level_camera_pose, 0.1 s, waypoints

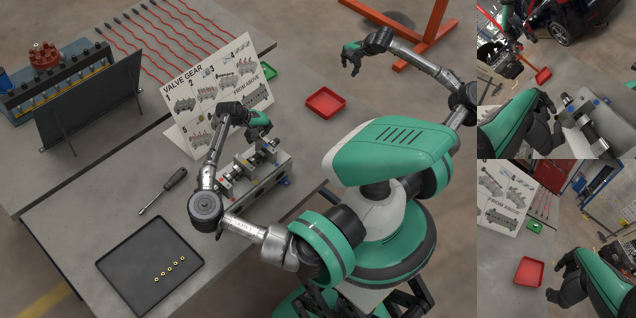R 363 1152 1266, 0 100 0, -43 1 90, 22, tips 15 21 124, 16 72 125, 6 44 74, -10 40 66, -21 39 60. L 44 1248 1034, -1 100 0, -80 -1 -59, 7, tips 17 -31 106, 18 -64 108, 6 -43 74, -10 -40 66, -21 -39 60. Base. Camera 1404, -1 80 61, 100 2 0
R591788566500600500457501590022t500500500i500500500m500500500r500500500l500500500 L511812508499600500420499441007t500500500i500500500m500500500r500500500l500500500 B500500500

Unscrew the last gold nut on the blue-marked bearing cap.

R591788567500600500457501590022 L512812508499600499400500507001t501496500i501505500r500500499 B500501500
